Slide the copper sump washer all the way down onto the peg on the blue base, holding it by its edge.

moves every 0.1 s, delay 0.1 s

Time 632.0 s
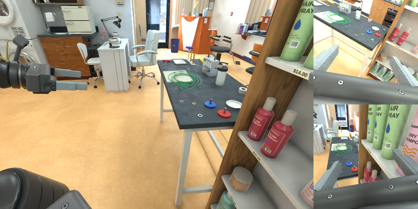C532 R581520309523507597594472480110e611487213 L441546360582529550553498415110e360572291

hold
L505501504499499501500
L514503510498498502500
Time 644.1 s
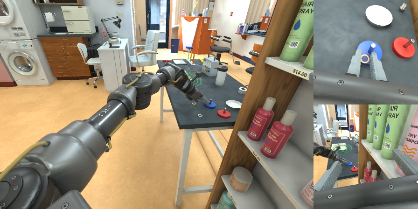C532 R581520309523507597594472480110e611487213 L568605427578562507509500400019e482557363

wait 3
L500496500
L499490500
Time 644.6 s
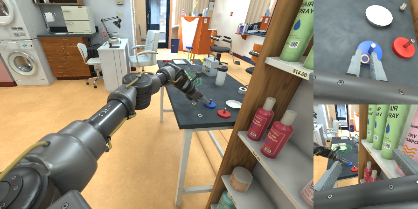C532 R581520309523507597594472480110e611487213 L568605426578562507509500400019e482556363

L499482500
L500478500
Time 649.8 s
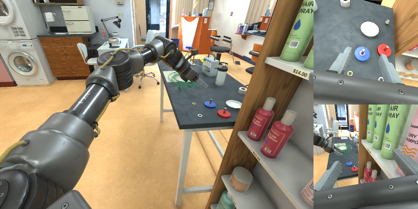C532 R581520309523507597594472480110e611487213 L558577423578562507509500400060e467540365

hold
hold
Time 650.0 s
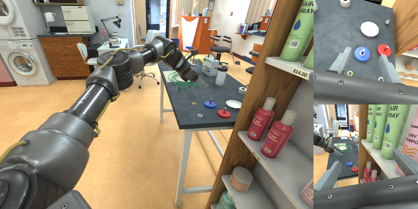C532 R581520309523507597594472480110e611487213 L558577423578562507509500400060e467540365

done
